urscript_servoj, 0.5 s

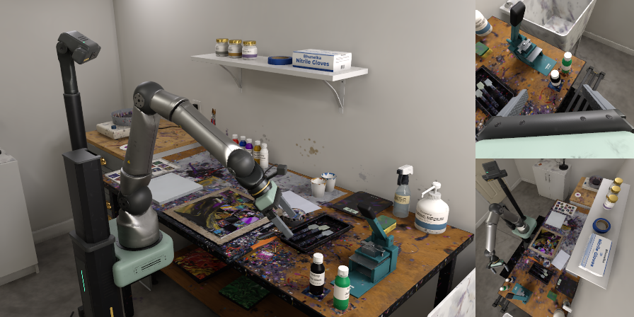R joints 74 11 -2 109 34 27 132, 231 -539 226, 38 -50 -78, -80 -60 0, 110. Torso joints 495. Base. Camera -625 -1269 836, 63 70 -35, 74 -68 -2
servoj([1.2929, 0.1975, -0.0366, 1.9057, 0.5847, 0.4717, 2.2953])
rq_move(0)
set_torso([0.495])
set_base([0.000, 0.000, 0.0000])

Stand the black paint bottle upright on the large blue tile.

halt
